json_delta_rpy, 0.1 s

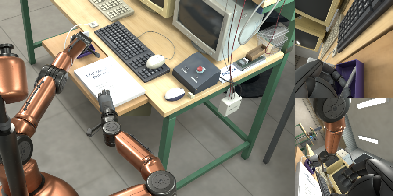R 438 235 128, 41 63 -66, 18 65 74, 24, tips 12 21 105, 18 58 105, 3 58 105, -10 58 102. L 601 665 16, -5 31 -95, -73 -66 -18, 0, tips 14 -30 89, 16 -45 90, 6 -37 53, -8 -35 47. Camera -230 -808 1399, 46 54 -71, 80 -59 8

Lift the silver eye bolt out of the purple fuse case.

{"right": {"grip": 0.30}, "left": {"position": {"x": 0.4, "y": -3.1, "z": 4.4}, "rotation": {"roll": 0.2, "pitch": 0.1, "yaw": 1.0}, "thumb": {"thumb_x": 0.5, "thumb_y": 2.6, "thumb_z": 1.0}, "index": {"index_x": 0.0, "index_y": -2.0, "index_z": 0.2}}}
